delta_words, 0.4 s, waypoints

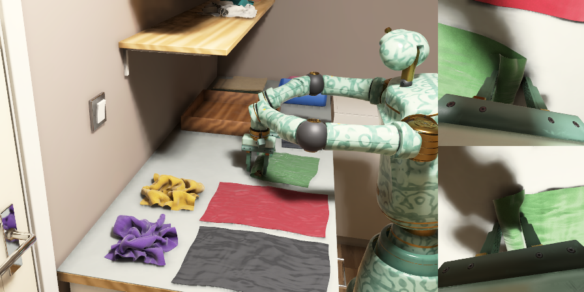R 196 724 1645, -1 100 0, 97 1 -24, 37. L 155 725 1504, -1 100 -1, -97 0 23, 48. Base. Camera 740, 1 39 92, 100 -3 0

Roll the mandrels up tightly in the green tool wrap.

R right 1 down 1 close 3 L right 5 near 1 tipaway 0 close 6 B500500500
